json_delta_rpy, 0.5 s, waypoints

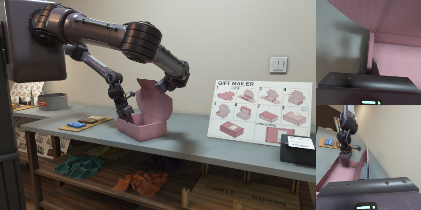R 549 -119 259, 22 95 -22, 83 -6 56, 2. L 522 96 23, 42 -2 -91, -5 -100 0, 9. Base. Camera -149 -1012 378, 60 78 -19, 79 -62 -2

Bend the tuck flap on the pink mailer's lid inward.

{"right": {"position": {"x": -16.5, "y": 0.0, "z": -35.0}, "rotation": {"roll": -5.7, "pitch": -56.0, "yaw": 2.5}, "grip": 0.00}, "left": {"position": {"x": 0.8, "y": -0.1, "z": -8.8}, "rotation": {"roll": -0.3, "pitch": -2.7, "yaw": 0.3}, "grip": 0.05}, "base": {"forward": 0.0, "left": 0.1, "turn_left": 0.0}}
